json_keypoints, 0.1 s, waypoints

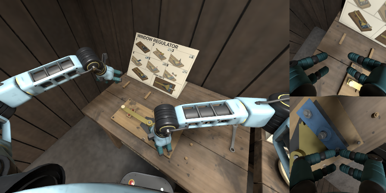R 296 -22 850, 0 0 -100, -87 -50 0, 7, tips 19 -12 111, 19 11 110, -19 11 109, -19 -12 109. L 561 267 945, 49 -4 -87, 6 -99 8, 40, tips 19 28 112, 19 -28 112, -19 -28 112, -19 28 112. Base. Camera 129 14 1369, 62 10 -77, 17 -99 0
{"right": {"points": [295.8, -21.5, 970.4, 307.6, -15.1, 850.4, 284.5, -28.3, 850.4], "thumb": [18.7, -11.9, 110.5], "index": [18.6, 10.9, 110.5], "middle": [-18.6, 11.4, 109.0], "ring": [-18.6, -11.6, 108.9]}, "left": {"points": [502.3, 272.3, 1049.7, 563.1, 237.3, 947.8, 559.5, 297.4, 943.0], "thumb": [18.6, 28.2, 112.5], "index": [18.6, -28.3, 112.5], "middle": [-18.6, -28.0, 112.3], "ring": [-18.6, 28.3, 112.5]}, "base": [0.0, 0.0, 0.000]}

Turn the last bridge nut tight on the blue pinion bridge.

{"right": {"points": [287.7, -33.6, 969.7, 289.8, -21.1, 849.6, 284.1, -47.7, 849.8], "thumb": [18.7, -11.9, 109.3], "index": [18.6, 10.6, 110.6], "middle": [-18.6, 10.9, 108.9], "ring": [-18.6, -11.8, 108.9]}, "left": {"points": [502.4, 272.4, 1049.5, 563.3, 237.6, 947.5, 559.7, 297.4, 942.7], "thumb": [18.5, 29.1, 112.2], "index": [18.6, -28.2, 112.6], "middle": [-18.6, -28.6, 112.6], "ring": [-18.6, 28.5, 112.4]}, "base": [0.1, -0.1, 0.001]}
